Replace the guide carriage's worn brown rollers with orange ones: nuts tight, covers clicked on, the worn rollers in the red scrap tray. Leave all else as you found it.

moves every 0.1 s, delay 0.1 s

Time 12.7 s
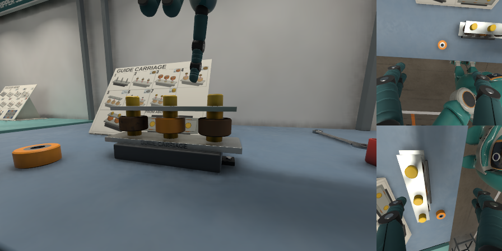C509 R498481301475595483475477406126t500425646i512574647m488574647e579441282 L425444302500600499596500473126t500575645i512426647m488426647e387416245

R520493514506513488500e497491497
R517492511505511490500e498492497
R513494508504509492500e498495498
R509495506503507495500e498496499
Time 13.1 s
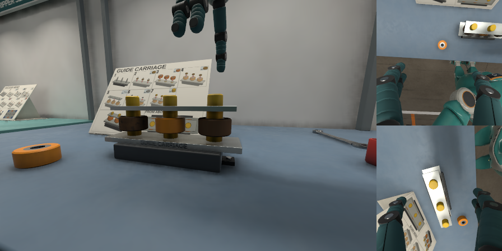C509 R509478309495600497451495413126t500425646i512574647m488574647e578437281 L425444302500600499596500473126t500575645i512426647m488426647e387416245

R505497503502504497500e499499500
R502498501e499499500
hold
R500500500
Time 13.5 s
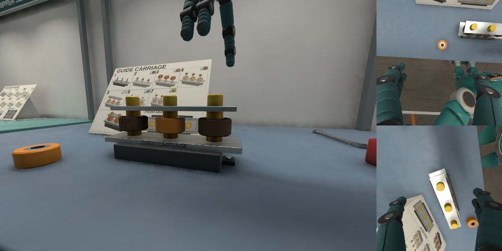C509 R512476311500600500445500417126t500425646i512574647m488574647e578436280 L426444302500600499596500473126t500575645i512426647m488426647e387416245

hold
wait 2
L498502501500501499500
L494504503500501498500
L491507505500502496500
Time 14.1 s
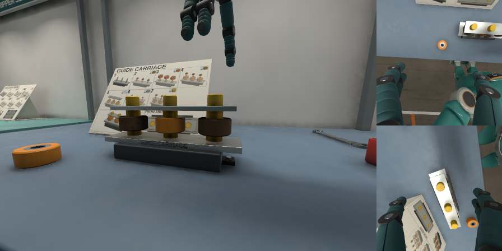C509 R512476311500600500445500417126t500425646i512574647m488574647e578436280 L425444302500600499596500473126t500575645i512426647m488426647e387416245

L490511506500503495500
L489514508500505494500
L490517510500507494500
L493521513499508494500e482525516
